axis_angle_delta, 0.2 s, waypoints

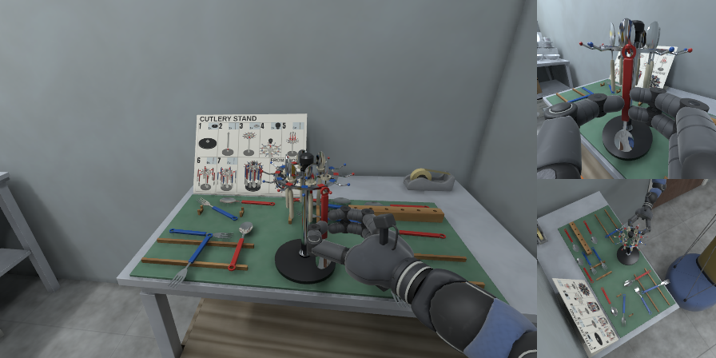R 535 -347 180, 79 60 -9, 60 -80 -1, 6, tips 0 -15 159, 15 14 160, -15 14 160. Base. Camera 76 -320 504, 88 16 -44, 15 -99 -5

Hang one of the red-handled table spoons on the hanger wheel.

position: 0.4 -0.6 0.0; rotation: 0.01 0.01 1.00 4.5; gripper: 0.0; thumb: 0.0 0.5 -0.3; index: 0.0 -0.4 -0.2; middle: 0.0 -0.2 0.0
base: 0.0 0.0 0.0
